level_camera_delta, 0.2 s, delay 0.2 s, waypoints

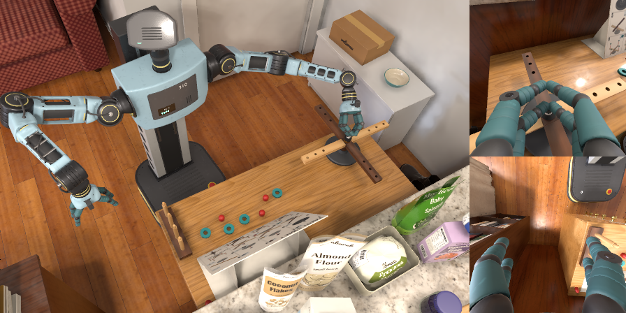R -443 1156 533, 0 100 0, 83 0 56, 112, tips 19 -66 131, 19 66 131, -19 66 131, -19 -66 131. L 507 1256 930, 8 55 -83, -100 0 -10, 0, tips 18 4 131, 19 -8 131, -19 -5 130, -19 9 130. Base. Camera 2087, 2 84 54, 100 -2 0

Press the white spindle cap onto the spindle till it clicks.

R500500500500500500500 L499515500501500501500t500497498i500505498m500501500r500497499 B500501500
